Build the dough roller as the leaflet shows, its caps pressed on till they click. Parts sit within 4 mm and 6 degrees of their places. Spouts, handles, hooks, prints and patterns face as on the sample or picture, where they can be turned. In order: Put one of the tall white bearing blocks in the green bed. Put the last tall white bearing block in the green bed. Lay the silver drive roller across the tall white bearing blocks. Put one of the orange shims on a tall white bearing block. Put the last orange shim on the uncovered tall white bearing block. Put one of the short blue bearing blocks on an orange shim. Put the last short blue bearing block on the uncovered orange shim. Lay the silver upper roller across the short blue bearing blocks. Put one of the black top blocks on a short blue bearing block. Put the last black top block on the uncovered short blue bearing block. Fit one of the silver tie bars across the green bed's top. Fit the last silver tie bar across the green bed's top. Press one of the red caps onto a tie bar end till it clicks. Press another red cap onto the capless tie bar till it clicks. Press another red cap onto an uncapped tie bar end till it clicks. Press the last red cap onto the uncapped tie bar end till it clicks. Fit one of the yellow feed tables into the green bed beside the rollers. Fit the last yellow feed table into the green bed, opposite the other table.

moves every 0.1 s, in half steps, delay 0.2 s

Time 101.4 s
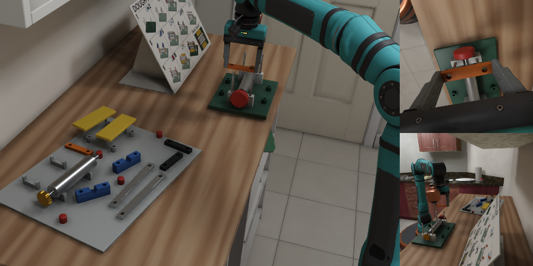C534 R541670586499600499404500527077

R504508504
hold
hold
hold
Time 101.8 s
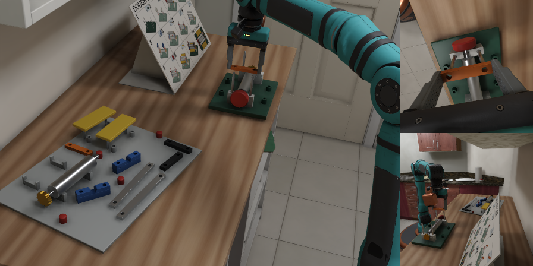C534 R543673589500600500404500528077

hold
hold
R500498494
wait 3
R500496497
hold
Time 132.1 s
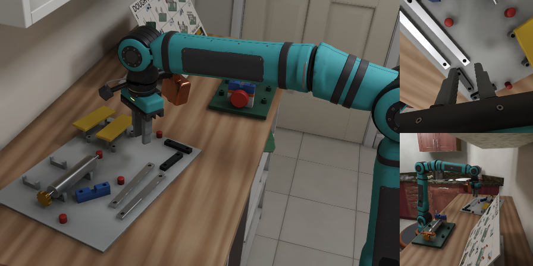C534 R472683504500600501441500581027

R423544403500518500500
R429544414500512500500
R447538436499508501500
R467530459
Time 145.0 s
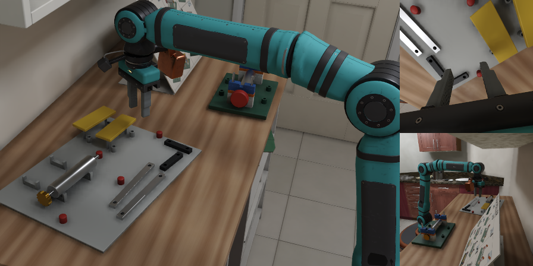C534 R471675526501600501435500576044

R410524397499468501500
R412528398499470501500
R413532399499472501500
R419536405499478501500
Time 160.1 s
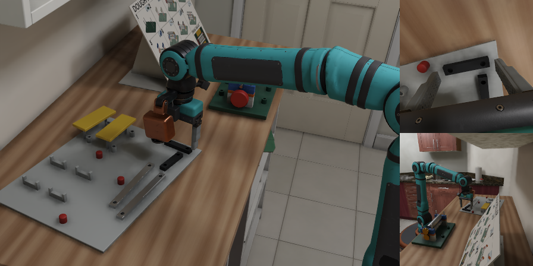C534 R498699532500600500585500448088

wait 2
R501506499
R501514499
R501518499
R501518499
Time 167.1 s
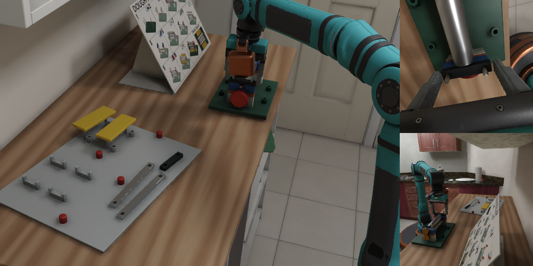C534 R543680589500600501596500472083

R451468420500508500500
R434492397500512500500
R428508389500514500460
R427524384500516500460
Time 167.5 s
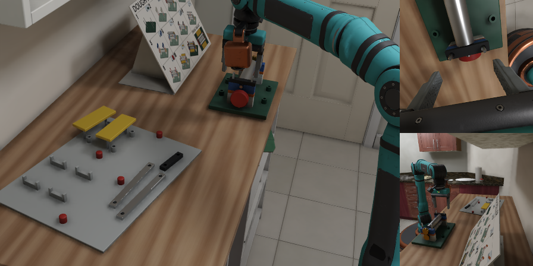C534 R539673582500600501595500470083

R427532384499516501460
R428538383499516501476
R428542386499516501500
R430546387499516501500
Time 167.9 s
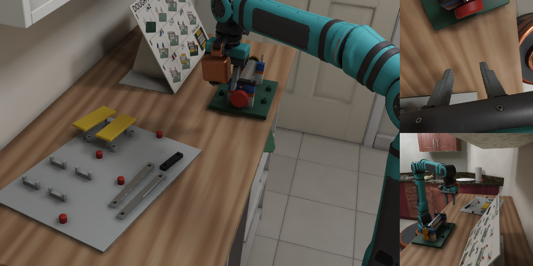C534 R524677561500600501592500460028

R430550390499516501500
R430554390499516501500
R433556393499514501500
R436558401499512501500
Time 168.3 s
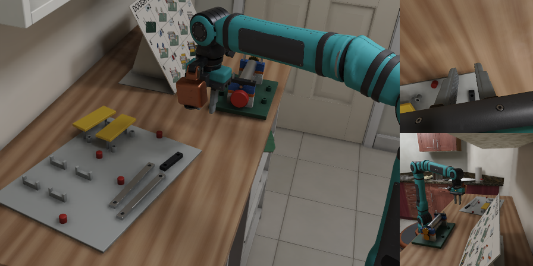C534 R512685542500600501587500451027

R445558412499510501500
R459550435499508501500
R475538459
R491522481
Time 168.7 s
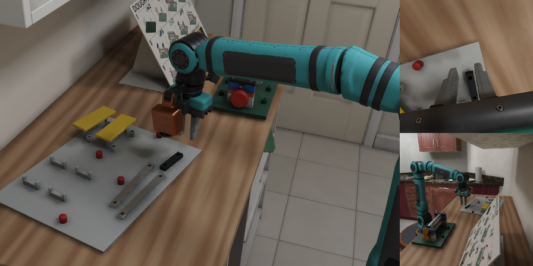C534 R501695526501600501583500445027

hold
R500500497
hold
hold
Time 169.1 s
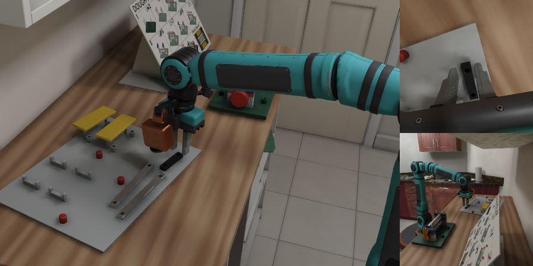C534 R499699522500600500583500444027

hold
hold
R501498501
hold
hold
R503498500
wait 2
R501506499
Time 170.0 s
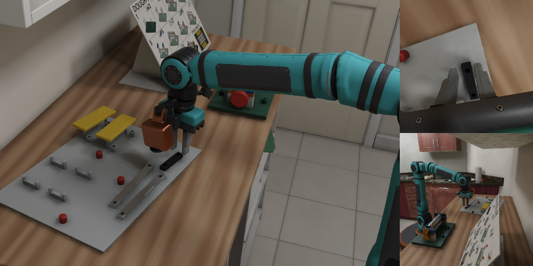C534 R499699522500600500583500444027

R501512499
R501518499
R503518500
R503514500
R501510499
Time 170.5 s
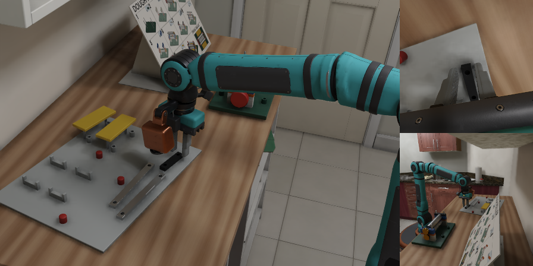C534 R499701522500600500583500444027

R501506499
R501504499500500500473
hold
hold
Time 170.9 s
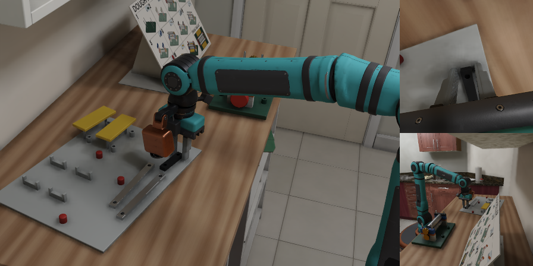C534 R499704522500600500583500444023

R500498500
hold
hold
hold
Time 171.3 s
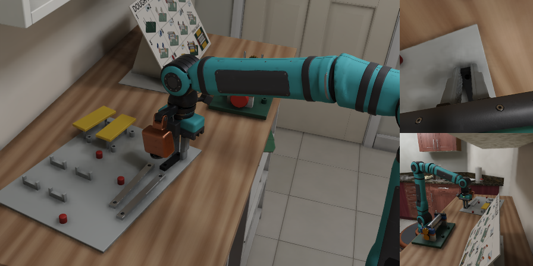C534 R499704522500600500583500444015

R503488500
R506474503500502500500
R513448515500506500500
R523428532500510500500
R538418559500520500500
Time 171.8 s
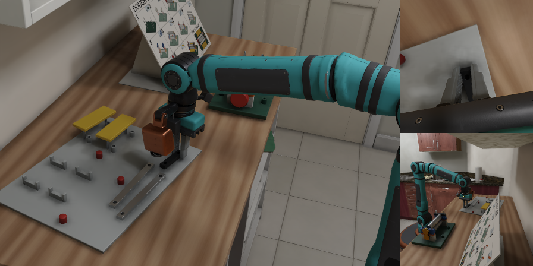C534 R499700523500600500582500443015

R550418581500530500500
R561426596500540500500
R566434603500542500500
R570442607501544499500
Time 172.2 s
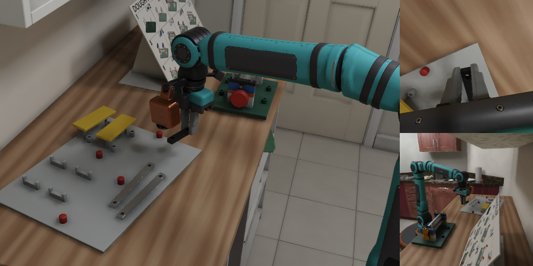C534 R507687535500600499572500431015

R572448611501544499500
R573456613501544499500
R572460614501542499500
R572464614501542499500
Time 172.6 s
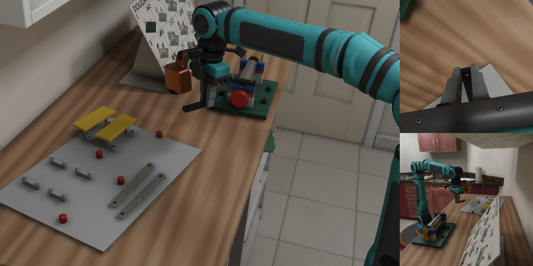C534 R517678551500600499555500416015

R573466616501542499500
R573472616501544499500
R573474618501544499500
R575478617501544499500
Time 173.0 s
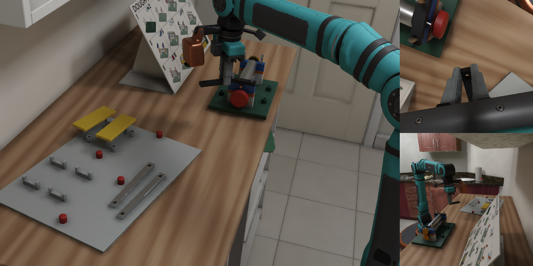C534 R530672571500600499532499405015

R575480617501544499500
R575484617501542499500
R573486616501542499500
R572494617501542499500
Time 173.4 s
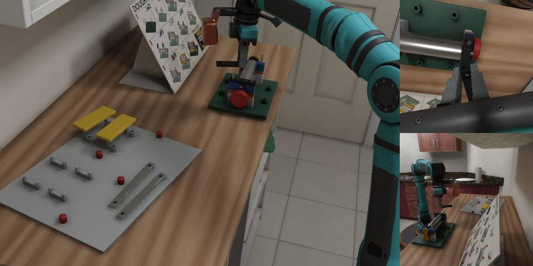C534 R544668594500600499503499400015

R573498616501542499500
R569510609501534499500
R563518598501526499500
R544524567
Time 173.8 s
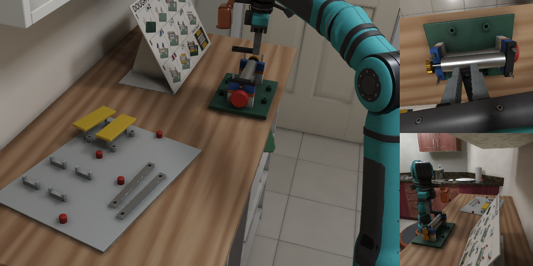C534 R556668615500600499478499402015

R526524540503508500500
R510516512
R503508503
hold
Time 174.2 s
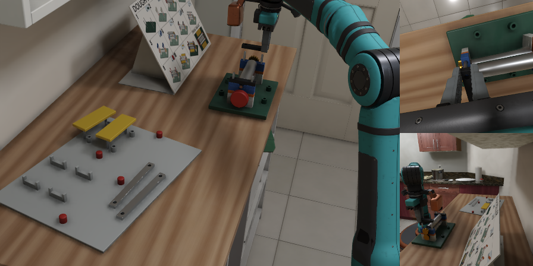C534 R562672624500600500472500404015

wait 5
R501496496
hold
hold
R500504497
R500512497
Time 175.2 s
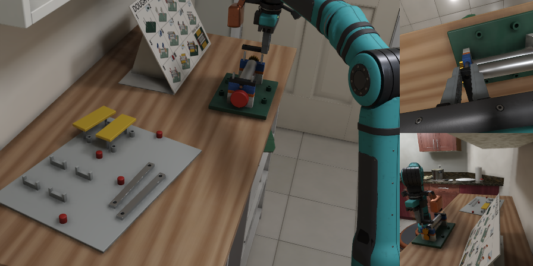C534 R562673624500600500472500404015

R498520496
R501526496
R501532496
R500536497
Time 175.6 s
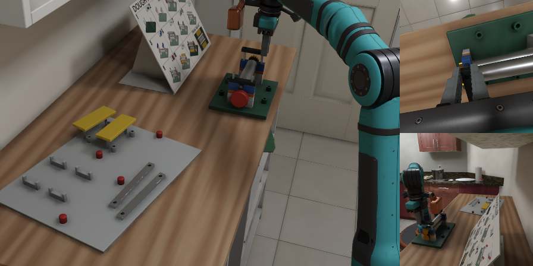C534 R562676624500600500472500404015

R500528497
R500520497500500500510
R501508496500500500506
hold
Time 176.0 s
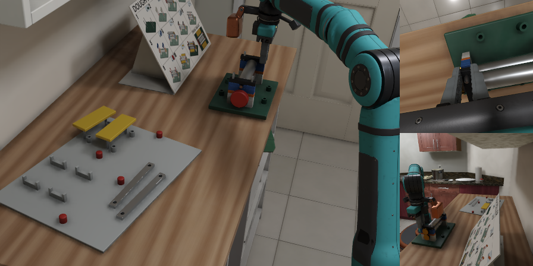C534 R562682624500600500472500404022

hold
R501496499
hold
hold
hold
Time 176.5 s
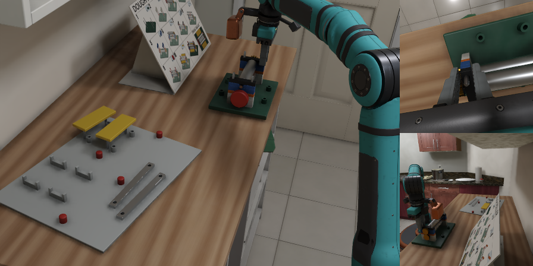C534 R562683624500600500472500404021

R500484497
R500470497
R498448496
R497436492
R483438471500496500500
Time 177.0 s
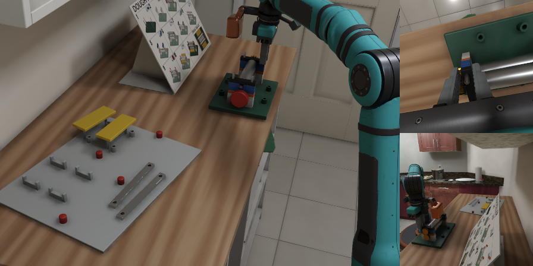C534 R562680624500600500472500404021

R466448448500492500500
R447464419500484500500
R434476400500478500505
R430490390500470500500
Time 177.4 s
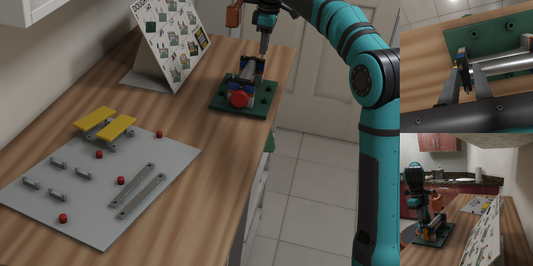C534 R560672621500600500473500404021

R427496387500466500500
R427502387500462500500
R424506387499462501500
R425510386499462501500
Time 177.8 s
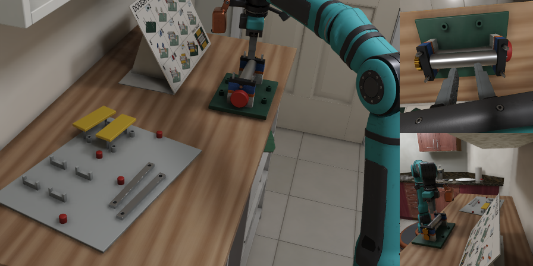C534 R548669603501600500489500401026

R427512387499462501500
R427514387500462500500
R427514387499462501500
R425516389499462501500
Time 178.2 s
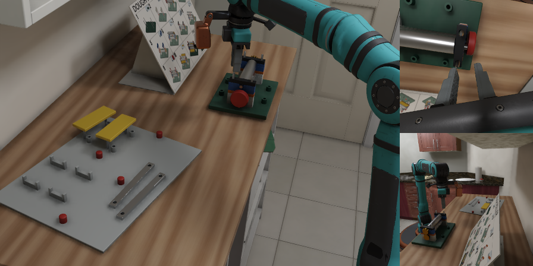C534 R535671584501600500512500401026

R425516389499462501500
R425518389499462501500
R425520389499462501500
R428522389499462501500
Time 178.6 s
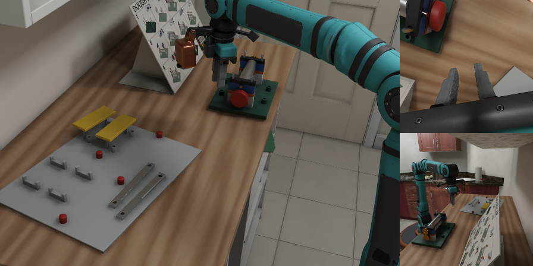C534 R522674566501600500534500406026

R427524390500462500500
R427526390500462500500
R427526390499462501500
R427528390499462501500
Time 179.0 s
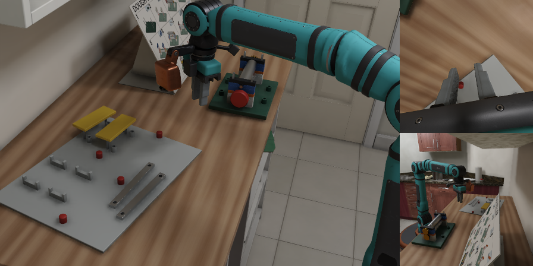C534 R509678547501600500555500416026

R428530391499462501500
R428532391499462501500
R428536391499462501500
R429538394499462501500
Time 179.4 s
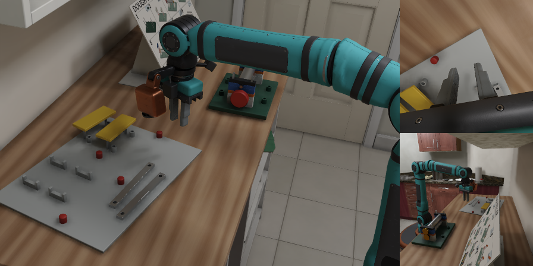C534 R496683528501600501573500431026

R430542396499466501500
R438548405499474501500
R445550418499482501500
R461544442499490501500
